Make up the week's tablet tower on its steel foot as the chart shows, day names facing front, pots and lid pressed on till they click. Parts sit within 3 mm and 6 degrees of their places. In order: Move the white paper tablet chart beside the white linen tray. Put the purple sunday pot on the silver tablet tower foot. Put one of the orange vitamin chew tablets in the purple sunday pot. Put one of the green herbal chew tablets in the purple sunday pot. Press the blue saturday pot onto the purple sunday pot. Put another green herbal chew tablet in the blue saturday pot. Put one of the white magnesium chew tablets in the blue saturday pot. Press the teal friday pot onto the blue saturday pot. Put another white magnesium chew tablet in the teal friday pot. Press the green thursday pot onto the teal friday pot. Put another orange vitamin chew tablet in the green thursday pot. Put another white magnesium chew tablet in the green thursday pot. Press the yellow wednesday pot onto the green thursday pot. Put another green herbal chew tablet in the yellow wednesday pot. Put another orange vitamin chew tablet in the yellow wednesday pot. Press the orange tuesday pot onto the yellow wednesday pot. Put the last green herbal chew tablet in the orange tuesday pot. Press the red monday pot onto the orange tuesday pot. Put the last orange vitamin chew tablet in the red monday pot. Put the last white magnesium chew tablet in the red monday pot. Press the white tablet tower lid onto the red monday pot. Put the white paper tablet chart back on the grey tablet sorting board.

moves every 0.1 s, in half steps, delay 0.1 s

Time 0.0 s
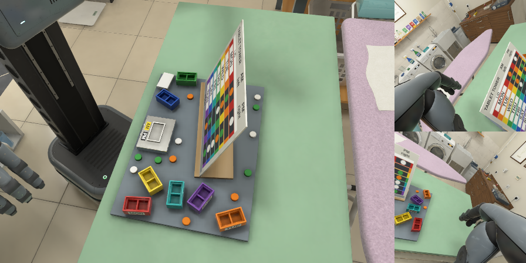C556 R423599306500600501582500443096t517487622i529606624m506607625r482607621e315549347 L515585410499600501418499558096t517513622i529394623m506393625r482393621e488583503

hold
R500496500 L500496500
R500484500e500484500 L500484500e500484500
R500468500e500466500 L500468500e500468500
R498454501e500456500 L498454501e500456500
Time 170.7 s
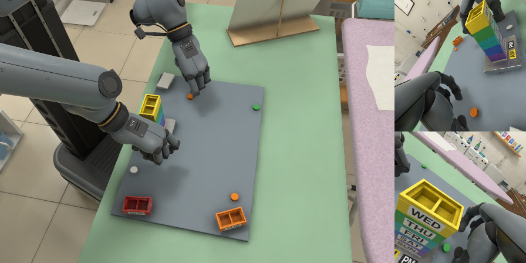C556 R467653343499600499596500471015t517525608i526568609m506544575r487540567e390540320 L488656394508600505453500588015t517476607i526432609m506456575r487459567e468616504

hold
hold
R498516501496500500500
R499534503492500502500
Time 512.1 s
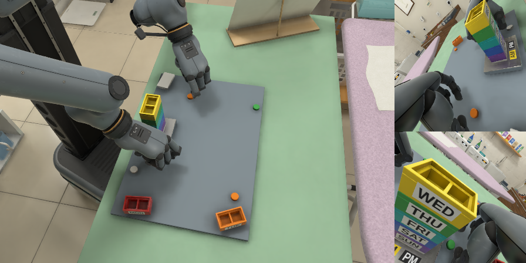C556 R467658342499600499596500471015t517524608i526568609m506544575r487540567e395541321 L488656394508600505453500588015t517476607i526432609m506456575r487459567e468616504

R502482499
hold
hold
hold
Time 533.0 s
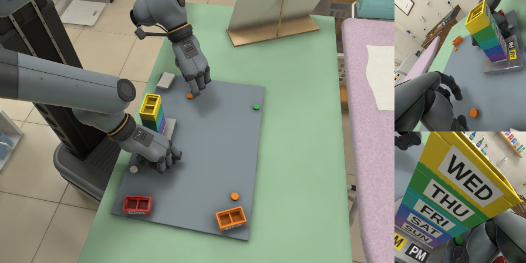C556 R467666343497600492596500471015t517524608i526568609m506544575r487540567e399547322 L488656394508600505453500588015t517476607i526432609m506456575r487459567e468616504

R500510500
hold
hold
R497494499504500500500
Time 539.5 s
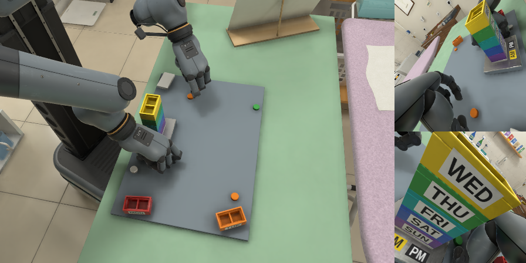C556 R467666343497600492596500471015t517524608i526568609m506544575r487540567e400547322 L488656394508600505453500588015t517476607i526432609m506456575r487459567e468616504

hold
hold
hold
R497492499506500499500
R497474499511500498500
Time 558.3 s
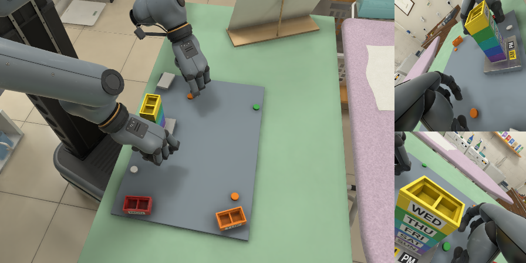C556 R467655343499600498596501472015t517524608i526568609m506544575r487540567e393538321 L488656394508600505453500588015t517476607i526432609m506456575r487459567e468616504

R502554499490500503500
R500544500492502502500
R500530500
R498518501497500499500
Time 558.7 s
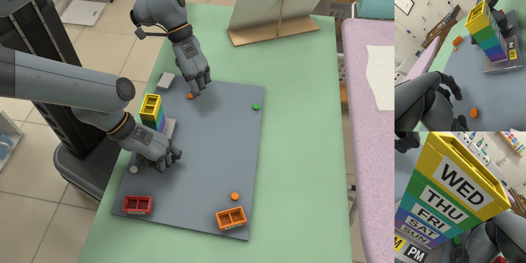C556 R467665343497600492596501471015t517524608i526568609m506544575r487540567e399546322 L489656394508600505453500588015t517476607i526432609m506456575r487459567e468616504

R498512501
R498510501
hold
hold
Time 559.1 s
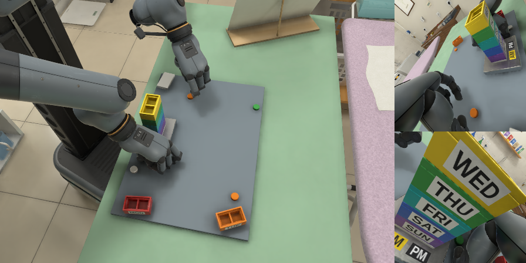C556 R467666343497600491596500471014t517525607i526568608m506544575r487540567e399549322 L488656395508600505453500588015t517476607i526432609m506456575r487459567e468616504

R497494499506500499500
R496476498511500498500
R498450497511500496500
R498438501510498497500
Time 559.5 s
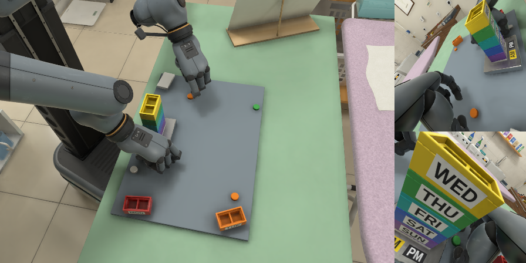C556 R467663342498600496596500471015t517524608i526568609m506544575r487540567e397547321 L489656394508600505453500588015t517476607i526432609m506456575r487459567e468616504

R500446500506500499500e481454504
R501462502e492464507
R501482502
hold
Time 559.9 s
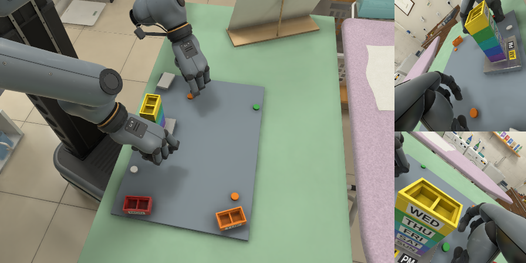C556 R467653343500600500596500471015t517524608i526568609m506544575r487540567e392538321 L488656394508600505453500588015t517476607i526432609m506456575r487459567e468616504

hold
R499500498
R500502500
R501516502496500500500
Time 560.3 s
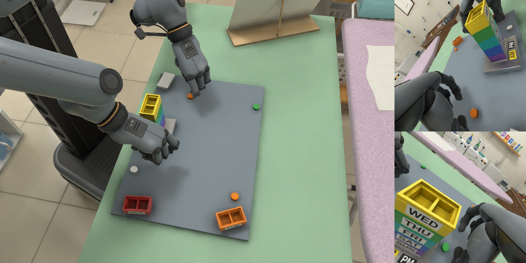C556 R467653342500600500596500471015t517524608i526568609m506544575r487540567e392537321 L488656394508600505453500588015t517476607i526432609m506456575r487459567e468616504

R501534502492500502500
R500548500490500503500
R501552502490500503500
R501542502492500502500
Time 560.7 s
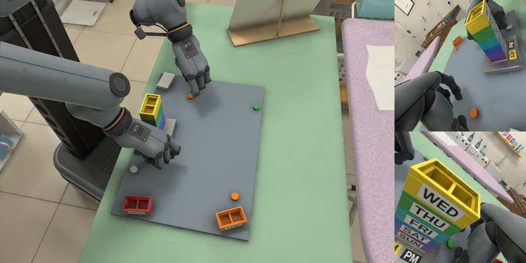C556 R467661342498600494596501471015t517524608i526568609m506544575r487540567e396542321 L488656394508600505453500588015t517476607i526432609m506456575r487459567e468616504

R500528500496500500500
R500520500497500499500
R498514501
R498510501
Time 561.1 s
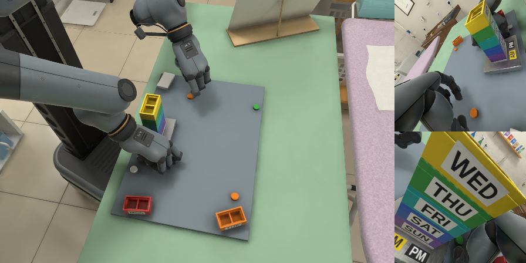C556 R467666342497600491596500471014t517525608i526568609m506544575r487540567e399548322 L488656394508600505453500588015t517476607i526432609m506456575r487459567e468616504

hold
hold
R497492499506500499500
R497476499511500498500
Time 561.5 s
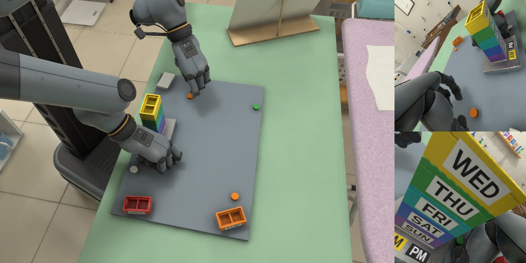C556 R467666343498600492596500471014t517525607i526568609m506544575r487540567e399549322 L488656394508600505453500588015t517476607i526432609m506456575r487459567e468616504

R499452498512500497500
R497438499510498497500
R500444500
R500462500503500501500e492466507
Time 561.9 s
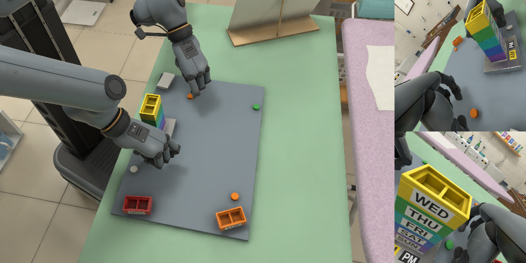C556 R467656342500600499596500472015t517524608i526568609m506544575r487540567e394542321 L488656394508600505453500588015t517476607i526432609m506456575r487459567e468616504

R500482500e502478508
hold
hold
hold
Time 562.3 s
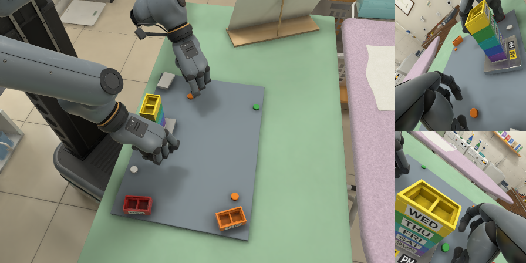C556 R467653342499600500596501471015t517524608i526568609m506544575r487540567e393537322 L489656394508600505453500588015t517476607i526432609m506456575r487459567e468616504

R501516502496500500500
R501534502491500501500
R501550502489500502500
R501554502490500503500
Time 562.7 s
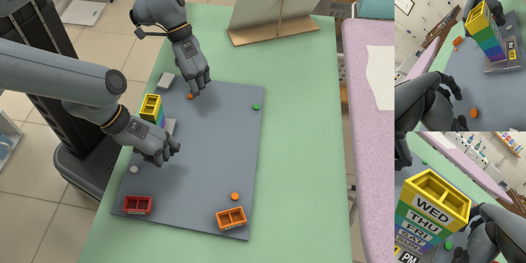C556 R467658342499600496596500471015t517524608i526568609m506544575r487540567e395540322 L488656394508600505453500588015t517476607i526432609m506456575r487459567e468616504

R501544502492500502500
R499528503494500501500
R498518501
R500512500
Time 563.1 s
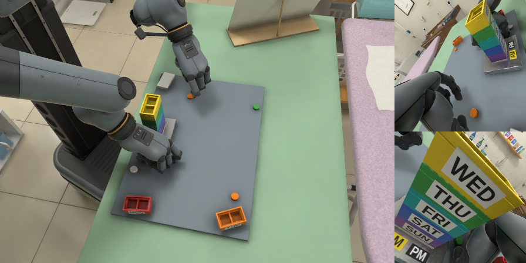C556 R467666343497600491596500471015t517524608i526568609m506544575r487540567e400547322 L488656394508600505453500588015t517476607i526432609m506456575r487459567e468616504

R498510501
hold
hold
R497492499506500499500
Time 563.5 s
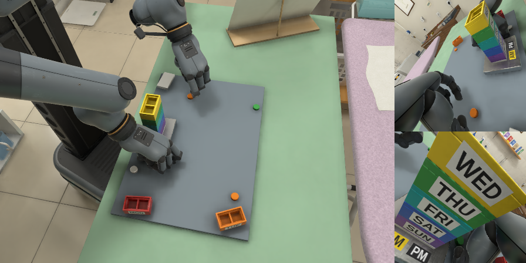C556 R467666343498600490596499471014t517525607i526568608m506544575r487540567e400548322 L488656394508600505453500588015t517476607i526432609m506456575r487459567e468616504

R499476498512500497500
R501452497512500497500
R499438498511500498500
R498444501506500499500
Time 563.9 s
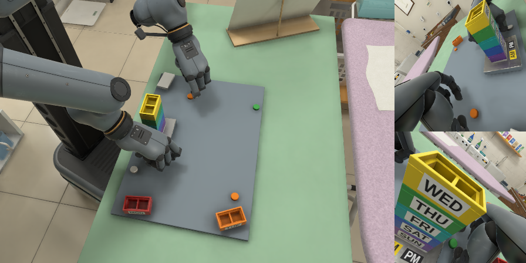C556 R467660342499600498596500471015t517524608i526568609m506544575r487540567e396544321 L488656394508600505453500588015t517476607i526432609m506456575r487459567e468616504

R498462501
R502482499
hold
hold
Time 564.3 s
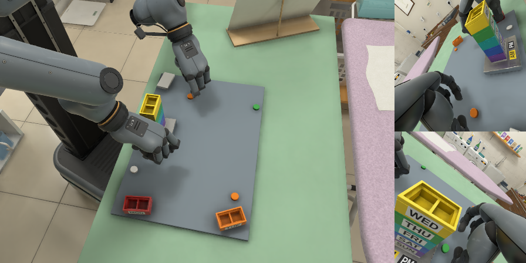C556 R467653343500600500596500471015t517524608i526568609m506544575r487540567e392538321 L488656394508600505453500588015t517476607i526432609m506456575r487459567e468616504

hold
R498516501497500502500
R498534504492500502500e525522504
R499548503490500503500
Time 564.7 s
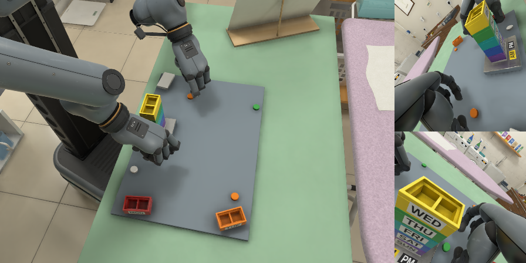C556 R467655343499600498596501471015t517524608i526568609m506544575r487540567e393538321 L488656394508600505453500588015t517476607i526432609m506456575r487459567e468616504

R501554502490500503500
R500544500491500501500
R498528501
R498518501
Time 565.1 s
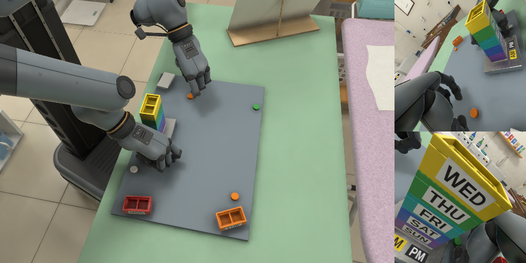C556 R467665343497600492596500471015t517524608i526568609m506544575r487540567e399546322 L489656394508600505453500588015t517476607i526432609m506456575r487459567e468616504

R500514500
hold
hold
hold
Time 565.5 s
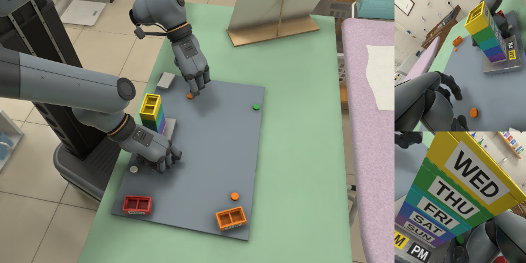C556 R467666343498600491596499471014t517525607i526568608m506544575r487540567e400548322 L488656395508600505453500588015t517476607i526432609m506456575r487459567e468616504

R497494499504500500500
R497476499509500499500
R501450497511500498500
R500436500511500498500
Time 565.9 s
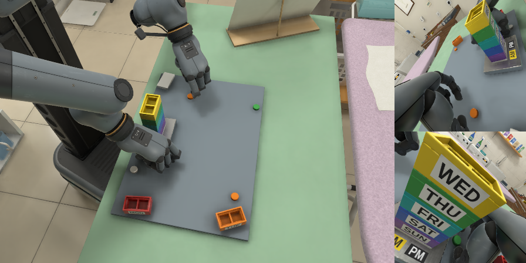C556 R467663343498600496596501471015t517524608i526568609m506544575r487540567e398546321 L489656394508600505453500588015t517476607i526432609m506456575r487459567e468616504

R498446501506500499500
R501464502
R502482499
hold
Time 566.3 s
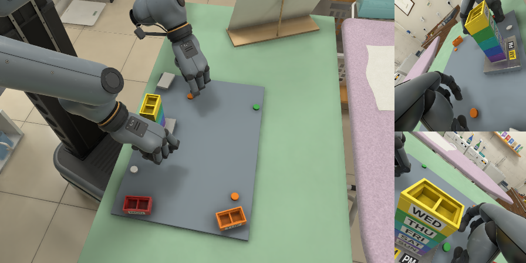C556 R467653343499600499596500471015t517524608i526568609m506544575r487540567e393538322 L488656394508600505453500588015t517476607i526432609m506456575r487459567e468616504

hold
hold
R499516503497500499500
R499536503494500501500
